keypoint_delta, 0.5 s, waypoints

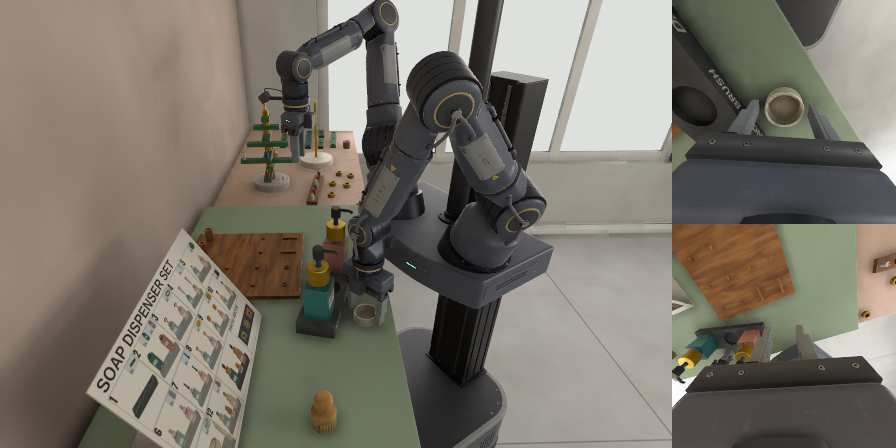R -101 391 1042, 0 100 0, 23 0 97, 33. L 69 646 714, 0 100 0, 74 0 -67, 71. Base. Camera 672, 0 50 86, 100 0 0

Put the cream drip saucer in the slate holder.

R500500500 L501491500483499514514499486 B500500500
